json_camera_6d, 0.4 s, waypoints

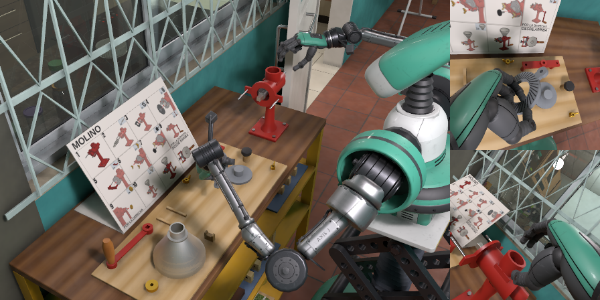R 211 -291 1571, -60 65 46, -80 -45 -41, 50, tips 15 15 124, 24 79 125, 6 80 125, -10 40 66, -21 39 59. L 2 42 1370, 64 19 75, 77 -10 -63, 7, tips 19 -31 107, 18 -61 110, 6 -45 62, -10 -43 56, -22 -42 51. Base. Camera 1024, 0 -79 -62
{"right": {"position": [0.211, -0.291, 1.571], "rotation": [0.059, 0.618, -0.784, -0.795, -0.446, -0.411], "gripper": 0.050, "thumb": [0.015, 0.015, 0.124], "index": [0.024, 0.079, 0.125], "middle": [0.006, 0.080, 0.125], "ring": [-0.010, 0.040, 0.066], "little": [-0.021, 0.039, 0.059]}, "left": {"position": [0.002, 0.042, 1.370], "rotation": [0.049, -0.976, 0.210, 0.769, -0.097, -0.632], "gripper": 0.007, "thumb": [0.019, -0.031, 0.107], "index": [0.018, -0.061, 0.110], "middle": [0.006, -0.045, 0.062], "ring": [-0.010, -0.043, 0.056], "little": [-0.022, -0.042, 0.051]}, "base": [0.000, 0.000, 0.000]}

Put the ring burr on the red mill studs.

{"right": {"position": [0.212, -0.291, 1.571], "rotation": [0.059, 0.618, -0.784, -0.795, -0.446, -0.411], "gripper": 0.050, "thumb": [0.015, 0.014, 0.124], "index": [0.024, 0.079, 0.125], "middle": [0.006, 0.080, 0.125], "ring": [-0.010, 0.040, 0.067], "little": [-0.021, 0.039, 0.059]}, "left": {"position": [0.029, -0.016, 1.389], "rotation": [-0.316, -0.921, 0.228, 0.550, -0.373, -0.747], "gripper": 0.000, "thumb": [0.018, -0.050, 0.095], "index": [0.024, -0.036, 0.090], "middle": [0.006, -0.045, 0.063], "ring": [-0.011, -0.043, 0.056], "little": [-0.021, -0.042, 0.051]}, "base": [0.000, 0.000, 0.001]}
